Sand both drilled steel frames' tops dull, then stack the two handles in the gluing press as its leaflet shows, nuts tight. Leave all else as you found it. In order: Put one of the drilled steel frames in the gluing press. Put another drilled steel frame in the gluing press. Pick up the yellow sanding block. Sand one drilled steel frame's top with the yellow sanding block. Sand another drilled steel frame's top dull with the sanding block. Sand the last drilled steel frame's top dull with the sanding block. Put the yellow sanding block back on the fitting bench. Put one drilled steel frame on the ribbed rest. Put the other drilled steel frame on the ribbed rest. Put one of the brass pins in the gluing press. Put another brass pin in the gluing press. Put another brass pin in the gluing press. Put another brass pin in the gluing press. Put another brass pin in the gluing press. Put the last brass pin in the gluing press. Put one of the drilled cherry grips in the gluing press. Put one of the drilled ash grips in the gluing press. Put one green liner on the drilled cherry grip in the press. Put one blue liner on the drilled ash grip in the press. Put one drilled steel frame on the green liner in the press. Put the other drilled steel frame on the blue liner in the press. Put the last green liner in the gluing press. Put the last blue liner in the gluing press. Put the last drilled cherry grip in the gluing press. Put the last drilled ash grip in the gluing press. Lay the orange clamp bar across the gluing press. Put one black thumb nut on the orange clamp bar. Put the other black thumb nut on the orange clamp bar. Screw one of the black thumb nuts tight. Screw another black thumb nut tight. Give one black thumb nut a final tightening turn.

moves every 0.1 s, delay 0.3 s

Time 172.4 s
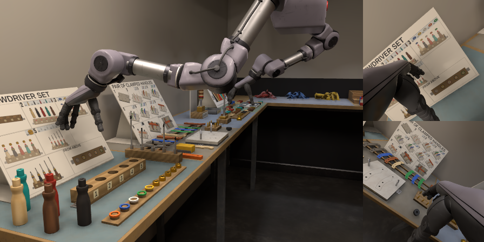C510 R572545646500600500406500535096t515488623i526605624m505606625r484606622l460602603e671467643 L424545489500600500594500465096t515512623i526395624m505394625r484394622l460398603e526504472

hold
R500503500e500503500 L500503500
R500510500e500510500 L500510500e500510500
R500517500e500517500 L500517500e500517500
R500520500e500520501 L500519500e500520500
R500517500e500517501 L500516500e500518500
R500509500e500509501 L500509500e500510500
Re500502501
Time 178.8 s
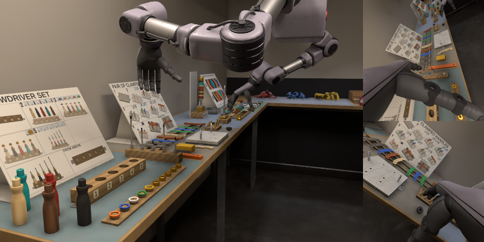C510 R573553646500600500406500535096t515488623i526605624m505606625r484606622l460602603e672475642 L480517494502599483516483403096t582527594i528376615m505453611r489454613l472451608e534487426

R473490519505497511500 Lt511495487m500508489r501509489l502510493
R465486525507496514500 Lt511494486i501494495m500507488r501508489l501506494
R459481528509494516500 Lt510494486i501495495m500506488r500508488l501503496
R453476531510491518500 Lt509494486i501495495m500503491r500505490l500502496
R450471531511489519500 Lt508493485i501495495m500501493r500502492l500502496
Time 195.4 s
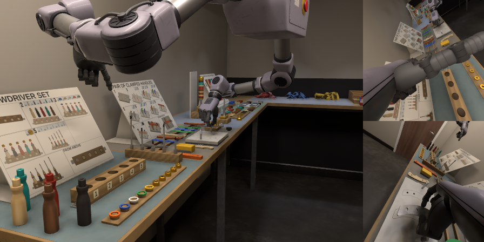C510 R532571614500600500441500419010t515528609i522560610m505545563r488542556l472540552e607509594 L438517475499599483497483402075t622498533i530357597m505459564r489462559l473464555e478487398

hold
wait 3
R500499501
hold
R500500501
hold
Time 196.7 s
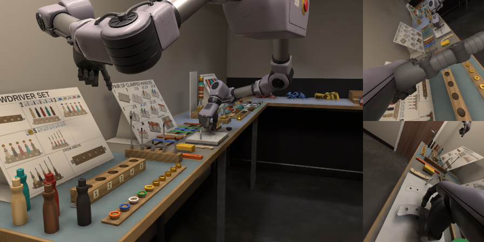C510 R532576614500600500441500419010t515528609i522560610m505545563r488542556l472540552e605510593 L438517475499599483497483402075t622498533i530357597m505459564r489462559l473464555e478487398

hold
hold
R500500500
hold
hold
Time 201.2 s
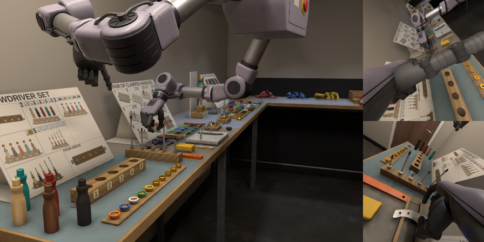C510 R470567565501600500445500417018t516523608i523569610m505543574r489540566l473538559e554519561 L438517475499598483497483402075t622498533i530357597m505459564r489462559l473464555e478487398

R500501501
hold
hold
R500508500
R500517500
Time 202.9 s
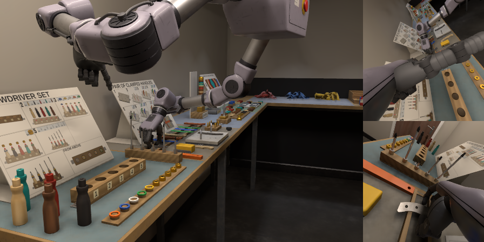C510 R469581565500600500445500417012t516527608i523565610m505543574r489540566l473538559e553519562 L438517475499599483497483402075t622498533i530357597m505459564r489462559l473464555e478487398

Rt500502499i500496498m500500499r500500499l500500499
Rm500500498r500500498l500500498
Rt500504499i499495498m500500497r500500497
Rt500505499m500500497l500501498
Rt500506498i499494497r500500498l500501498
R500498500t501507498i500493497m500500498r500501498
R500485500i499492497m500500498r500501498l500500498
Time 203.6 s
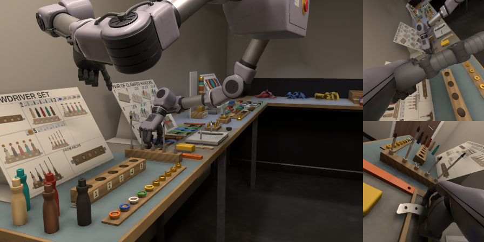C510 R469581565500600500445500417010t516528608i522562610m505543572r489540564l473538558e553519562 L438517475499599483497483402075t622498533i530357597m505459564r489462559l473464555e478487398

R501470500t501508497i499491496m500500498r500501498
R506459504t501509497m500500498
R515457509t502510496i499490495r500500499l500501499
R528470518500501500500
R539485524t502512495i499489494m500501498r500500498l500501499
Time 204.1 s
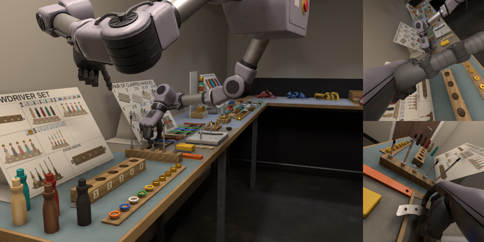C510 R469575565500600500445500417009t515528609i522561610m505543569r488541561l473538555e554519561 L438517475499599483497483402075t622498533i530357597m505459564r489462559l473464555e478487398

R546496528500501499500
R548499529t503513494i499488493r500501498l500500499
R547500529499501500500
R546501528499501500500t503514494i499487492m500500499l500500498
R546501529500501499500
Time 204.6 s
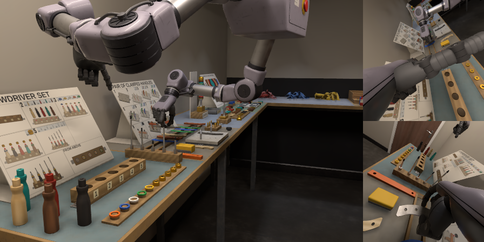C510 R485562574500600500444500417010t515528609i522561610m505544566r488541559l472539554e568522567 L438517475499599483497483402075t622498533i530357597m505459564r489462559l473464555e478487398

R546500528500501499500t503516493i499486491m500500498r500500499l500501499
R547500528
R546501528500501500500
R539506524
R531512519
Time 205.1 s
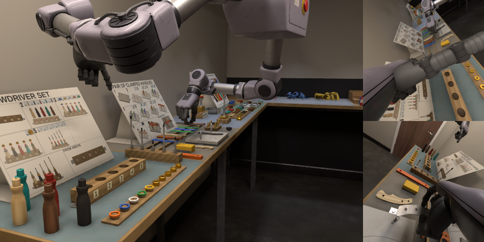C510 R508562590500600500442500419010t515528609i522561610m505545564r488542557l472540552e591519581 L438517475499599483497483401075t622498533i530357597m505459564r489462559l473464555e478487398

R518520511
R507524505
R501526500
R500523500
R500514500
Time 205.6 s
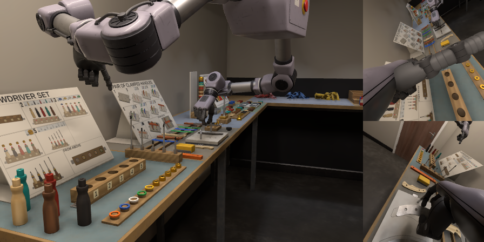C510 R526567601500600500441499419010t515528609i522561610m505544563r488542557l472540552e607512589 L438517475499599483497483401075t622498533i530357597m505459564r489462559l473464555e478487398

R500505500
hold
hold
R500503500500501499500
R500505500
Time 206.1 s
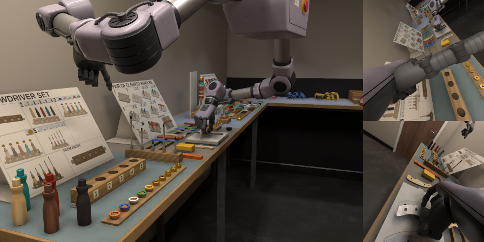C510 R527576601500600500441500419010t515528609i522561610m505544563r488542557l472540552e605514586 L438517475499599483497483402075t622498533i530357597m505459564r489462559l473464555e478487398

R500506500500501499500
R500505500501500499500
hold
R500501500
hold
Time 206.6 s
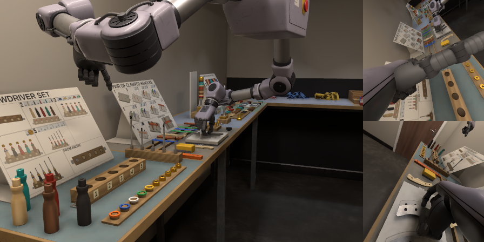C510 R527578601501600500440500420010t515528609i522561610m505544563r488542557l472540552e605515585 L438517475499599483497483402075t622498533i530357597m505459564r489462559l473464555e478487398

hold
R500500500t503512495i499489494m500500499r500501499l500500499
Rt501504498i500496498m500500499r500500499l500500499
Rt500499500i500501500m500500501r500499500l500500501
Rm500500501r500499501l500500501
Rt500498500i500502500
Rt500498500i500504500m500500502r500500502l500499501
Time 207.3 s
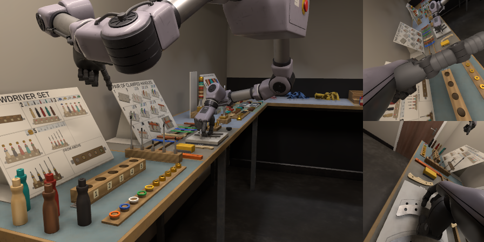C510 R527579601502600501441501420010t515528609i522561610m505544563r488543556l472540551e604515585 L438517475499599483497483402075t622498533i530357597m505459564r489462559l473464555e478487398

Rt500495500i501508500m500499504r500499504l500499503
Ri501509500m500500506r500499505l500499504
Rt501498500i501509500m500500506r500499506l500499504
Ri501507499m500500506r500499505l500499504
R497497499t501501500l500499503
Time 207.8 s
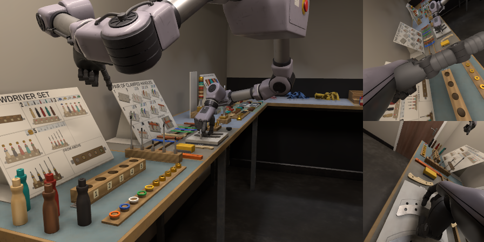C510 R527579601502600501441502420014t515525609i522564610m505544566r488542558l472539553e604515585 L438517475499599483497483402075t622498533i530357597m505459564r489462559l473464555e478487398

R497483498r500500502l500499502
R496467499m500500501
R496460500
R500466500i500498501
R501480499i500497501
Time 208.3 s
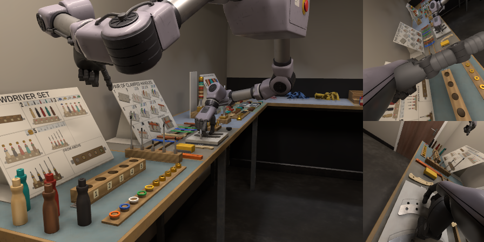C510 R528577601502600500441501419018t516523609i523570609m505544573r489540565l473538559e605515586 L438517475499599483497483402075t622498533i530357597m505459564r489462559l473464555e478487398

Ri500497501
Ri500498500
hold
hold
Rt500498503i500504505m500500504
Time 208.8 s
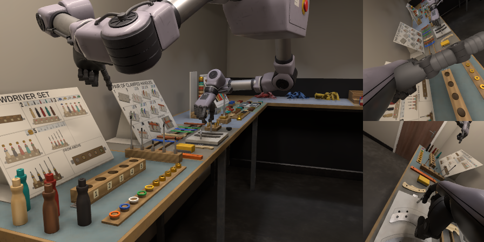C510 R527563601502600501441502420018t516523609i523570610m505544574r489540566l473538559e608511590 L438517475499599483497483402075t622498533i530357597m505459564r489462559l473464555e478487398

Rt499489512i501515514m500505523
Rt499475515i502528515m500528544
Rt500469510i502527508m500552544
Ri502520500m500555526
Rm500537507
Rt500495499m500517500
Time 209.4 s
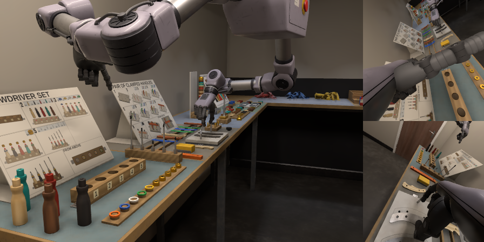C510 R527563601502600501441501420040t515512620i524586624m505549599r489540566l473538559e608511590 L438517475499599483497483402075t622498533i530357597m505459564r489462559l473464555e478487398

hold
Rm500502500
hold
hold
hold
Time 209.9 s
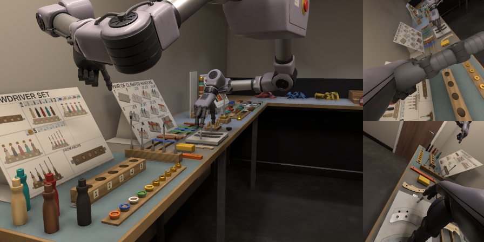C510 R527563601502600501441501420096t515488623i526606624m505607625r489540566l473538559e608511590 L438517475499599483497483402075t622498532i530357597m505459564r489462559l473464555e478487398

hold
R496491493500499500500t500507501i499494501m500498500
R491484483500497500500t500510501i499490501m500494500
R483487470500495500500t500512501i499488501m500491500
R477495460499494500500t500511500i499490500m500490500
R473499454499493500500t500511500i499490500m500489500
R474500454499493501500t500507500i499490500m500489500
R474500455499493501500t500507500i499494500m500489500
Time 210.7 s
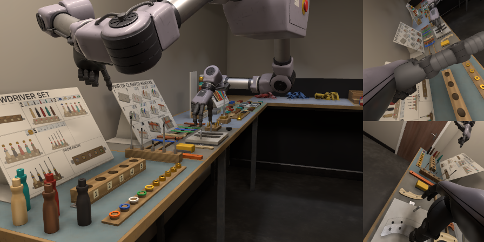C510 R522559593502600501445502417082t515499624i525594625m505599625r489540566l473538559e606513588 L438517475499599483497483402075t622498532i530357597m505459564r489462559l473464555e478487398

R474500454499493501500i500496500m500495500
R474500455500493500500m500495500
R476503458500493500500t500506500i500496500m500498500
R482513469t500501500i500499500m500499500
R490522482499498500500t500499500m500499500
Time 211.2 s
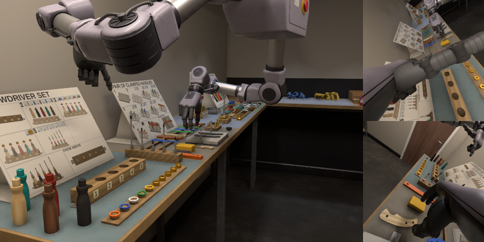C510 R509559569500600500456500410058t515511624i524583625m505585625r489540566l473538559e590524568 L438517475499598483497483402075t622498532i530357597m505459564r489462559l473464555e478487398

R497527492
R499525497500499501500i500501500
R500515500
hold
R500501501
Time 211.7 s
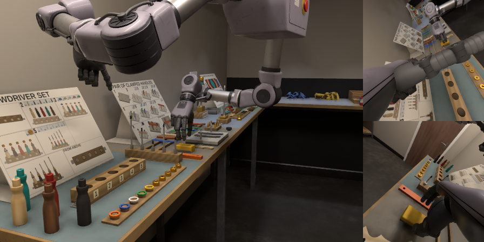C510 R503568557501600500461500408055t515512624i524582625m505583625r489540566l473538559e581526553 L438517475499599483497483402075t622498532i530357597m505459564r489462559l473464555e478487398

hold
R501502500
R501508500500501500500
R501516501500502500500
R500517501
R500513500
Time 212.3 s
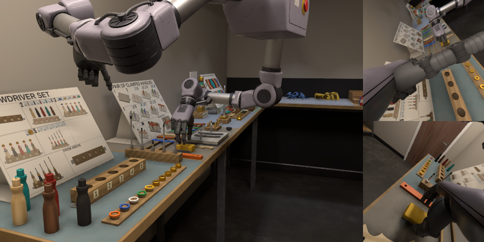C510 R503571557500600500461500408056t515511624i524582625m505582625r489540566l473538559e582526553 L438517475499599483497483402075t622498532i530357597m505459564r489462559l473464555e478487398

R500507500
hold
hold
R500500500
Rt500502500i500498500m500498500
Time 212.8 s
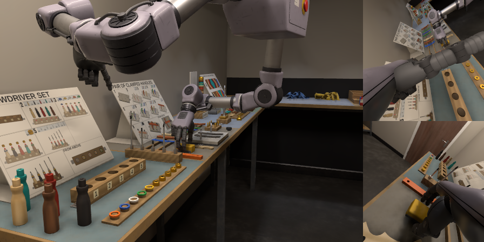C510 R503577557500600500460500408056t515511624i524582625m505582625r489540566l473538559e582526553 L438517475499599483497483402075t622498532i530357597m505459564r489462559l473464555e478487398

Rt500505500i500495500m500495500
Rm500495500
Rt500505500i500495500m500495500
Rt500504500i500495500m500495500
Rt500504500i500495500m500495500
Rt500503500i500495500m500495500
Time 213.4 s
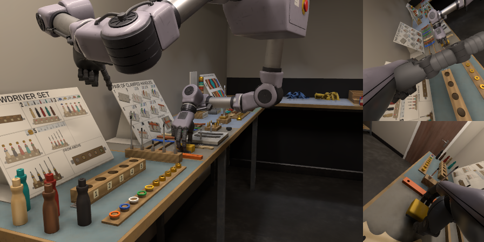C510 R503578557500600500460500408047t515515624i523578625m505578625r489540566l473538559e582526553 L438517475499599483497483402075t622498532i530357597m505459564r489462559l473464555e478487398

Rt500504500i500495500m500495500
Rt500499500i500495500m500495500
Rt500507499i500497499m500497499
Rt501523495i499491498m500491497r500500498l500500498
Rt503538488i499485496m500485494r500500497
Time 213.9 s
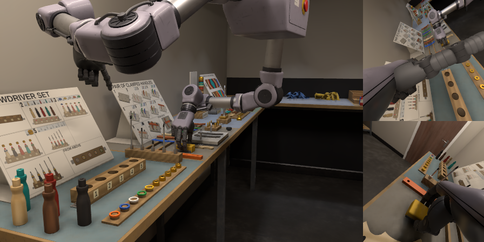C510 R503578557500600500460500408037t515519624i523571625m505571626r489540566l473538559e582526553 L438517475499599483497483402075t622498532i530357597m505459564r489462559l473464555e478487398

R500498500t504539486i499482495m500483493l500500497
R500488500t504539485i498479494m500480492r500500497
R499476501r500500497l500500498
R492467504l500500498
R483463507t505539485r500500497l500500498
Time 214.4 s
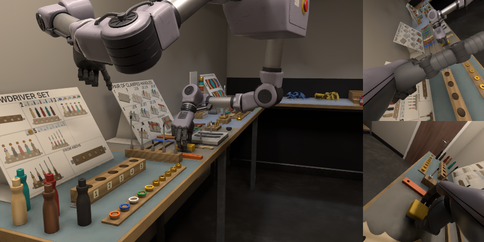C510 R503577557500600500460500408034t515522624i523570625m505571625r489540563l473538556e582526553 L438517475499599483497483402075t622498532i530357597m505459564r489462559l473464555e478487398

R472466512
R466474515r500501497l500501498
R463479516
R463480516
R471484513r500501499l500501499
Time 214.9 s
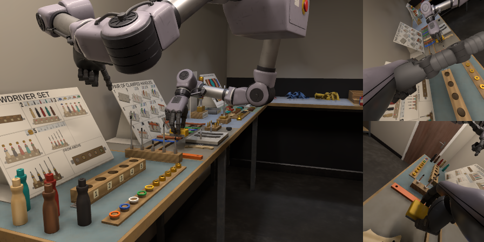C510 R495561561500600500460500409033t514522624i523570625m505571625r489540559l473538554e575525556 L438517475499599483497483402075t622498532i530357597m505459564r489462559l473464555e478487398

R478489510
R489495505
Rt506539485r500501499l500501499
hold
hold
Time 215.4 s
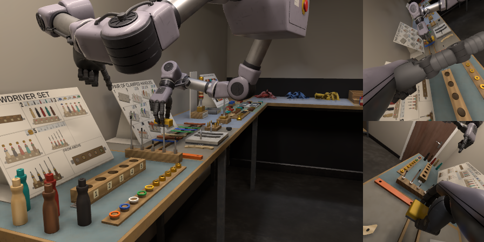C510 R480553567500600500460500408033t514522624i523570625m505571625r488542557l472539552e558521563 L438517475499599483497483402075t622498532i530357597m505459564r489462559l473464555e478487398

B500499500
B498494501
R500500500 B494485502
B490473503
B486462503
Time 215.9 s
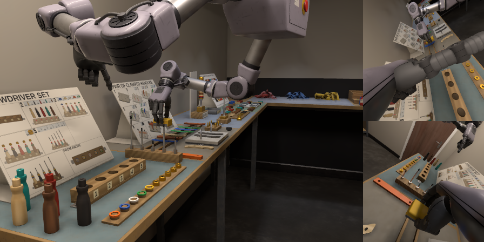C510 R480553567500600500460500408033t515522624i523570625m505570625r488543556l472540551e557520564 L438517475499599483497483402075t622498532i530357597m505459564r489462559l473464555e479487398

B482453504
B479446505
B477440506
B477437506
B476434507
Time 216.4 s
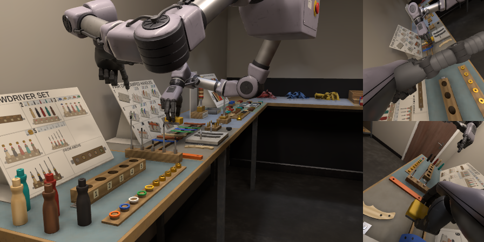C510 R493553578500600500461500408033t515522624i523570625m505570625r488543556l472540551e569520573 L453517485499599483498483401075t622498532i530357597m505459564r489462559l473464555e492487407

B476435506
B477438506
B479444505
B481450505
B484459504
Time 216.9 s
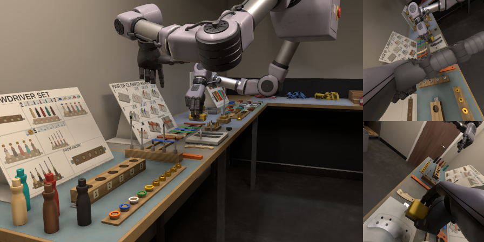C510 R519553598500600500463500407033t515522624i523570625m505570625r488543556l472540551e595520595 L481517505500599483501483401075t622498532i530357597m505459564r489462559l473464555e521487427

B488468503
B492479502
B496490501
hold
hold
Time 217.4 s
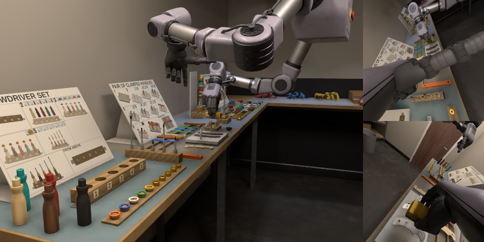C510 R537553612500600500464500407033t515522624i523570625m505570625r488543556l472540551e614520612 L500517518500599483502483402075t622498532i530357597m505459564r489462559l473464555e543487442

hold
hold
R485500506
R470500513
R456499519
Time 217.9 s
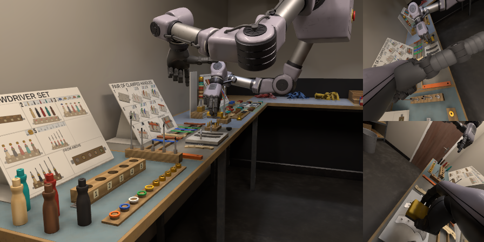C510 R537553613500600500464500407033t515522624i523570625m505570625r488543556l472540551e615520613 L501517519500599483502483402075t622498532i530357597m505459564r489462559l473464555e545487444

R454501521
R461507517
R472514512
R487522506
R496523503
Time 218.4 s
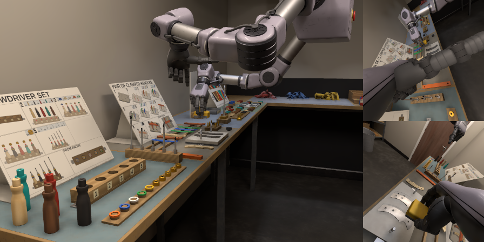C510 R520553620501600499464500407033t515522624i523570625m505570625r488543556l472540551e601512620 L501517519500599483502483402075t622498532i530357597m505459564r489462559l473464555e545487444

R500516501
hold
R500500500
hold
hold
